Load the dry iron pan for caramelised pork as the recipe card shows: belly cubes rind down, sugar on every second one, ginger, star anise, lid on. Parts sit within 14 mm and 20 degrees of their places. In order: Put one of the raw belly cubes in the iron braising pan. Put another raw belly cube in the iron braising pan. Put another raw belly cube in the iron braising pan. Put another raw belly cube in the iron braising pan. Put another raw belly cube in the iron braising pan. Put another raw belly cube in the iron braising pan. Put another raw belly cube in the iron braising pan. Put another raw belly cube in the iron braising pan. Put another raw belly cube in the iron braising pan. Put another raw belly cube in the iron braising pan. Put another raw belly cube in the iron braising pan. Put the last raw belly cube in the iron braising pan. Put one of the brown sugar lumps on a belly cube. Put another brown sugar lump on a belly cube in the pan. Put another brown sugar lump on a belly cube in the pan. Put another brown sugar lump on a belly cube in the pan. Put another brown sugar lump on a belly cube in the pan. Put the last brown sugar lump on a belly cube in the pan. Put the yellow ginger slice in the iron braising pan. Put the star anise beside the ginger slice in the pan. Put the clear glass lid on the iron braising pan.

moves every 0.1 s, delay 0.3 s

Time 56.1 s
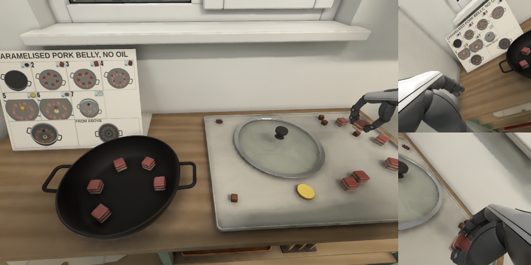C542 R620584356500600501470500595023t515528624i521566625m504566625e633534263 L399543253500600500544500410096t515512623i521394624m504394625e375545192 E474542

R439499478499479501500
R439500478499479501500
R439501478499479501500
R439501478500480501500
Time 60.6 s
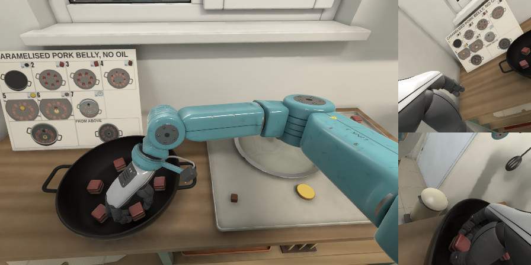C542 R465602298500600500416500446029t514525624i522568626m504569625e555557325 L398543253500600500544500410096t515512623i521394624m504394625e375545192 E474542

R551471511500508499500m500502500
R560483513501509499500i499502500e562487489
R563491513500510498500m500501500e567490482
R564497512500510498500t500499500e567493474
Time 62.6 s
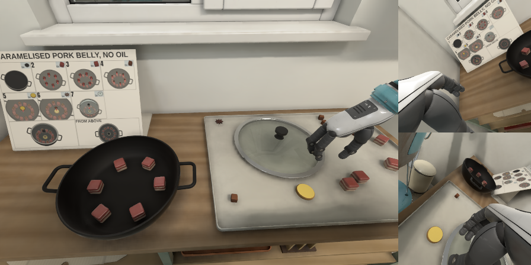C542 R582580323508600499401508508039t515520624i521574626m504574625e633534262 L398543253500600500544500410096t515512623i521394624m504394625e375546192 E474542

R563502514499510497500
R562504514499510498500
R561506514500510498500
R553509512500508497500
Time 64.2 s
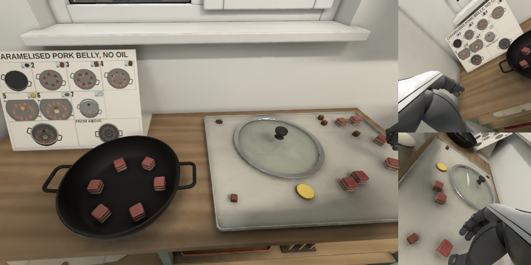C542 R643589336513599495409514539039t515520624i521574626m504574625e632536268 L398543253500600500544500410096t515512623i521394624m504394625e375546192 E474542

R500522499t500503500i500497500m500497500
R500515499t500505500i500495500m500495500
R500510500t500505500i500495500m500495500
R500505500t500505500i500494500m500495500
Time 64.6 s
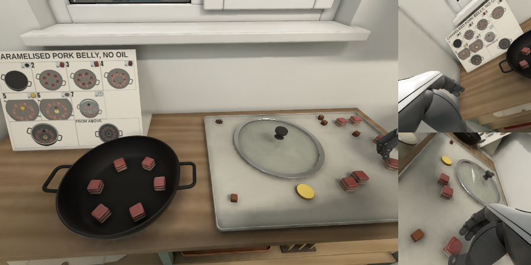C542 R642599335513599495409514539039t515520624i521574626m504574625e632537268 L398543253500600500544500410096t515512623i521394624m504394625e375546192 E474542

Rt500504500i500494500m500495500
Rt500499500i500497500m500495500
R500498500t500503499i500498499m500499499
R500490500t501509498i500496498m500499499
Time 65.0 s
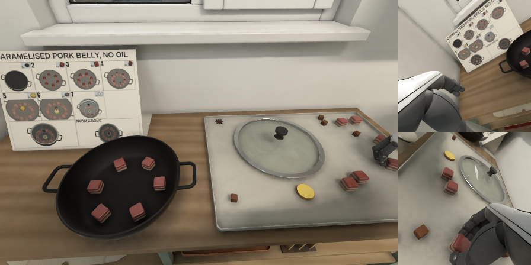C542 R642604335513599495409514539028t515525624i521568626m504568625e632538269 L398543253500600500544500410096t515512623i521394624m504394625e375546192 E474542

R499479500500499500500t501515497i500493498m500498499
R492466499500498500500t501514497i500492498m500497499
R482456499500497500500i500491498m500495498
R466459498500495500500i500490498
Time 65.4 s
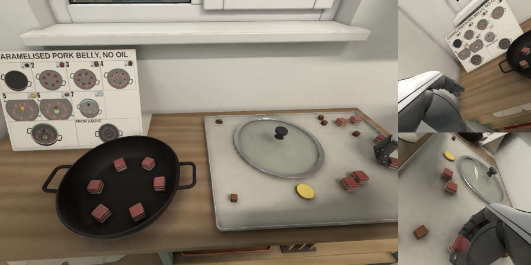C542 R642602335513599495409514539026t515525624i521566625m504566625e632538269 L398543253500600500544500410096t515512623i521394624m504394625e375546192 E474542

R452470498499492500500e501498490
R443481498499491501500
R439489497500490501500
R438496497500490501500
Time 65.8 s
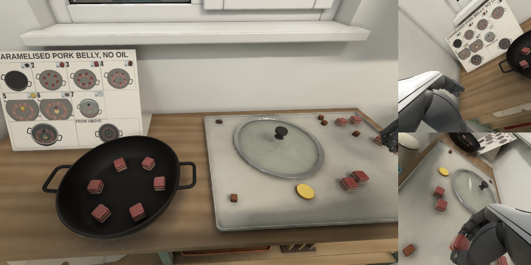C542 R634586335514599496407514534024t515527624i521566625m504566625e632535265 L398543253500600500544500410096t515512623i521394624m504394625e375546192 E474542

R437499497500490501500
R437501497499490501500
R437500497500490501500
R437500497500490501500
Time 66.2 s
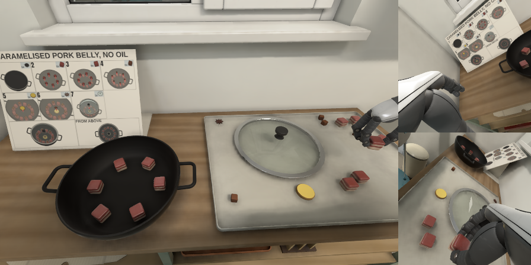C542 R609580334514599497403515521023t515527624i522565626m504566625e633534264 L398543253500600500544500410096t515512623i521394624m504394625e375545192 E474542

R437500497500490501500
R438501498500490501500
R438501498500490501500
R438500497500490501500
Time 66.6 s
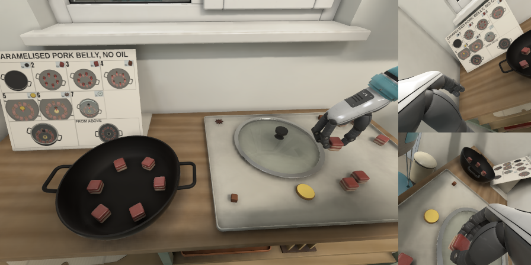C542 R582580332515599499401515506023t515527624i522565626m504566625e631535271 L398543253500600500544500410096t515512623i521394624m504394625e375545192 E474542

R438500497500490501500
R438500497500490501500
R438500497500490501500e463509546
R438499497500490501500e458506544
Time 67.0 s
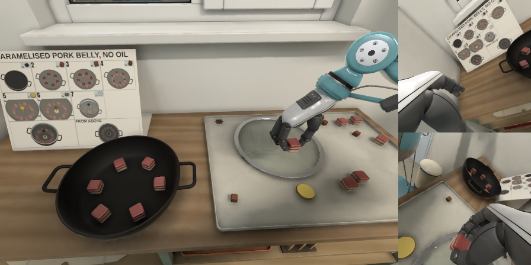C542 R556580331515599501401515492023t515527624i522565626m504566625e624539288 L398543253500600500544500410096t515512623i521394624m504394625e375545192 E474542

R438499497500490500500e454505541
R438500497500490500500
R438500497500490501500
R438501497500490501500
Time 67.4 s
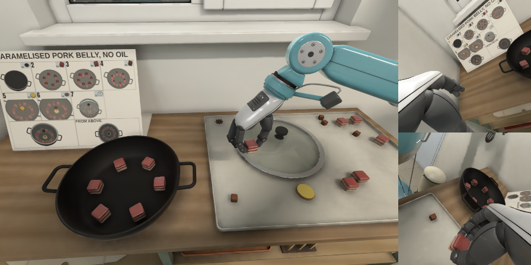C542 R529580329514599503404514477023t515527624i522565626m504566625e609543308 L398543253500600500544500410096t515512623i521394624m504394625e375545192 E474542

R439502498501490501500
R440503497501490501500e441500516
R442504497501491501500e441498511
R450507498500492501500e450501505
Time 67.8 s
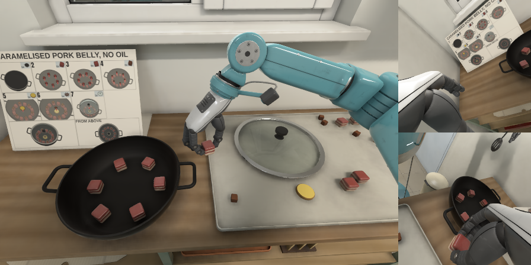C542 R503580328513599504408514463023t515527624i522565626m504566625e584545322 L398543253500600500544500410096t515512623i521394624m504394625e375545192 E474542

R460509499500493501500e459503501
R474511499
R486511500501498501500
R495507500
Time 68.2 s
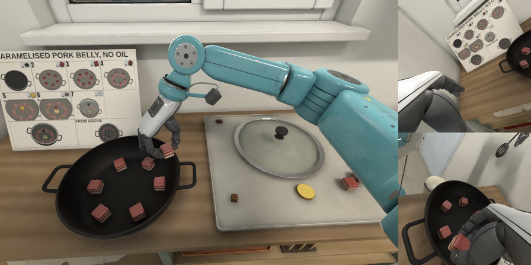C542 R479582326513599506414514451023t515527624i522565626m504566625e560546327 L399543253500600500544500410096t515512623i521394624m504394625e375545192 E474542

hold
R500500500
R500500501500500500500
hold
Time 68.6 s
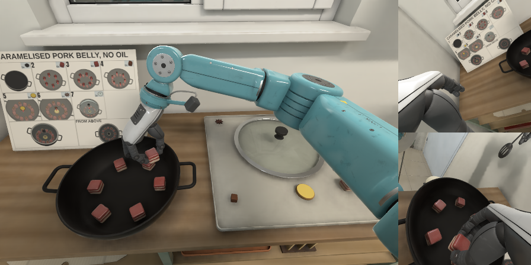C542 R471586326512599507416514447023t515527624i522565626m504566625e552548327 L398544253500600500544500410096t515512623i521394624m504394625e375546192 E474542

hold
R500506499t502513497i499491497m500496499
R500514499
R500523500
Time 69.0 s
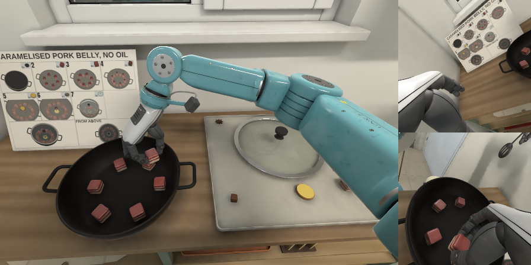C542 R471586326512599507416514447023t515527624i522565626m504566625e552548327 L398544253500600500544500410096t515512623i521394624m504394625e375546192 E474542

R500527501
R500527500
R500523500
R500517500
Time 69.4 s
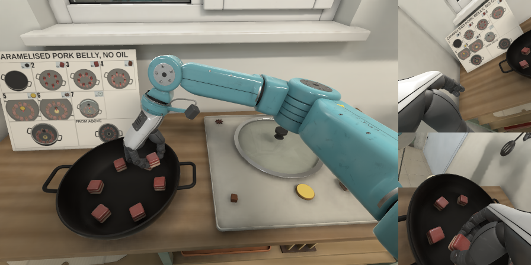C542 R471592326512599508416514447023t515527624i521565625m504566625e553551326 L398544253500600500544500410096t515512623i521394624m504394625e375546192 E474542

R500511500t501510497i499493498m500497499
R500506500t500503500i500498500m500499500
Rt500499500i500501500m500501500
R500501500t500499500m500501500
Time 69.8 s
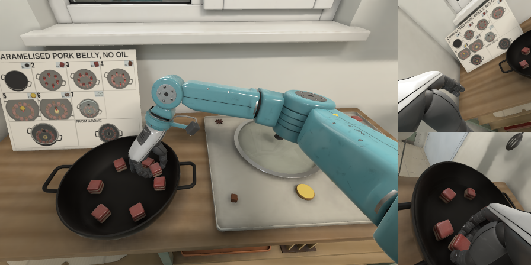C542 R471602326512599507416514447023t516527624i521565625m504566625e553556325 L398544253500600500544500410096t515512623i521394624m504394625e375546192 E474542

R500499500t500499500i500502500m500502500
R500490500t500498500i500502500m500503500e500492502
R501478500t500496500i500505500m500505500
R509464502500503500500
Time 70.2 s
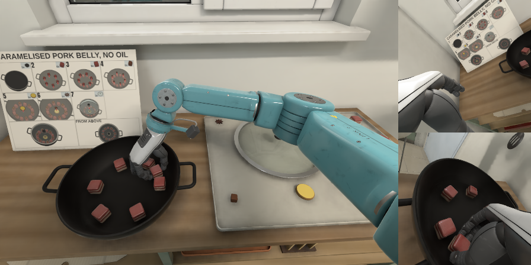C542 R471603326512599508416514447027t515525625i521567626m504567625e553557325 L398544253500600500544500410096t515512623i521394624m504394625e375546192 E474542

R519456506499506501500t500499500i500502500m500501500
R534460511499511502500t500498500i500502500m500502500
R548470515498516502500e552487497
R557482518498519503500e562491491
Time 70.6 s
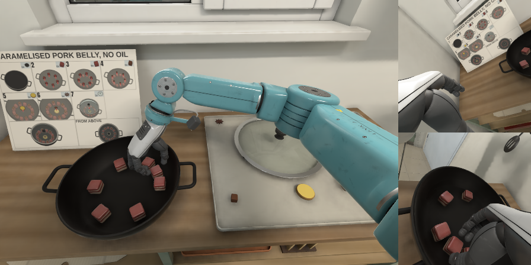C542 R472595326512599507415514448035t515522625i521571626m504572625e555552326 L398543253500600500544500410096t515512623i521394624m504394625e375545192 E474542

R559490519498519503500
R560496519499520503500
R560499519499520503500
R560500519499520503500
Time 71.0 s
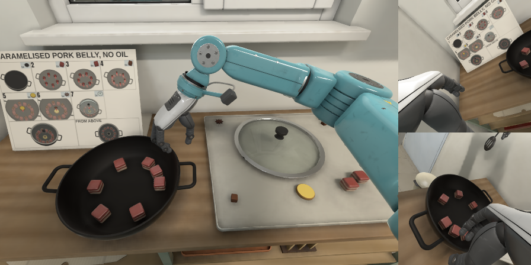C542 R491581332509600503406509468038t515520625i521573626m504574626e575546325 L398543253500600500544500410096t515512623i521394624m504394625e375545192 E474542

R560500519500520503500
R560500519500520503500
R561500519500520503500
R561500519501520503500
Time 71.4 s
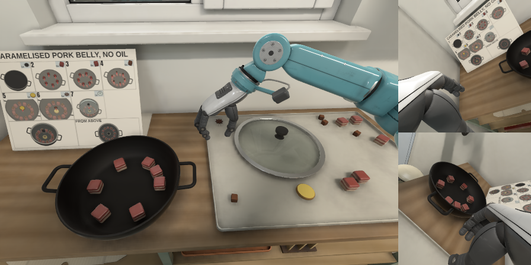C542 R516580341504600500400504496038t515520625i521573626m504574626e600546314 L399543253500600500544500410096t515512623i521394624m504394625e375545192 E474542

R560500519501520503500
R560500518501520503500
R560501518502520503500
R560501518502520503500
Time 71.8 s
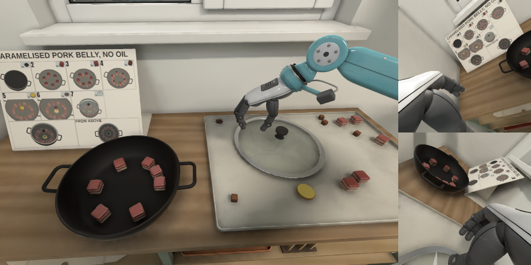C542 R542580349499600500403499526038t515520625i521573626m504574626e618542298 L399543253500600500544500410096t515512623i521394624m504394625e375545192 E474542

R560500518502520503500e512495474
R560500518502520503500e509496477
R560500518503520502500e506495483
R560501518503520501500e505496485
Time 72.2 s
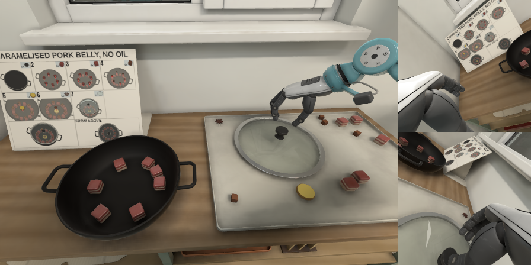C542 R567580357494600503416493553038t515520625i521573626m504574626e627537283 L399543253500600500544500410096t515512623i521394624m504394625e375545192 E474542

R559500519503520502500
R560501518503520502500
R560503518503520501500
R558505518503520501500
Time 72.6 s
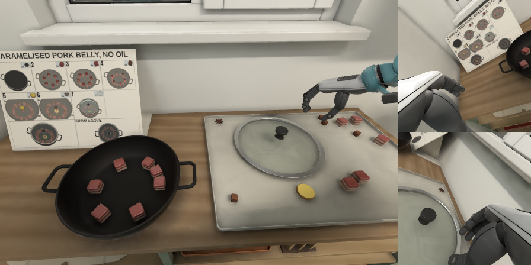C542 R593580365492599509435488575038t515520625i521573626m504574626e630536275 L399543253500600500544500410096t515512623i521394624m504394625e375545191 E474542

R555507517503519501500
R547511514503516500500
R537514512503513500500
R523515508502509499500
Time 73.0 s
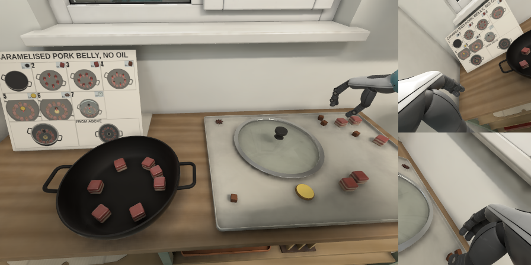C542 R618582374492599515460483590038t515520625i521573626m504574626e630536275 L398544253500600500544500410096t515512623i521394624m504394625e375546191 E474542

R511513504501504499500
R504508501
R501503501
hold
